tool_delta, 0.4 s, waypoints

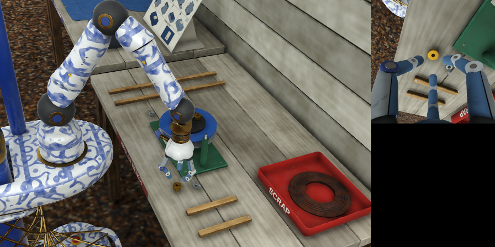R 34 987 1026, 0 100 0, 93 0 36, 41, tips 0 -29 146, 25 14 146, -25 14 146. Base. Camera 1063, 4 61 79, 100 -6 0

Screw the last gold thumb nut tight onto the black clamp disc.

R501499553500500500501t500500500i500500500m499499500 B500500500
